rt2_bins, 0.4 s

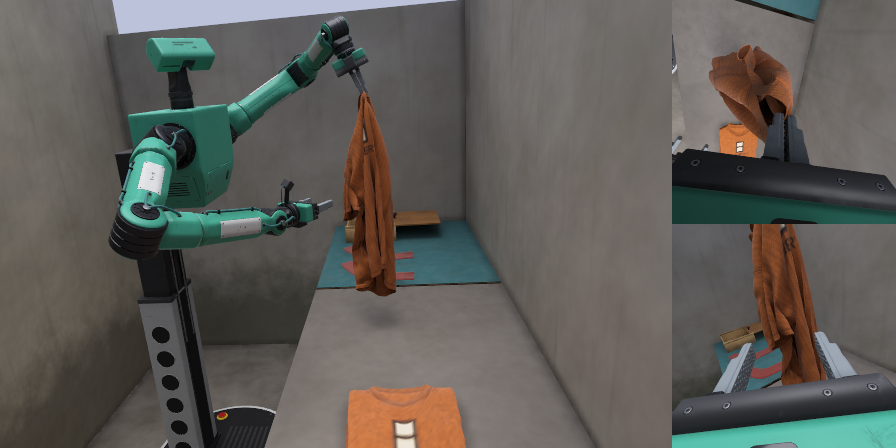R 485 -137 498, 51 86 0, 86 -51 1, 70. L 627 125 807, 38 0 -93, 93 1 38, 3. Base. Camera 707 -1529 840, -12 95 -28, 99 10 -8

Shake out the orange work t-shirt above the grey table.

0 128 128 128 128 128 128 93 128 128 128 128 128 128 255 128 128 128
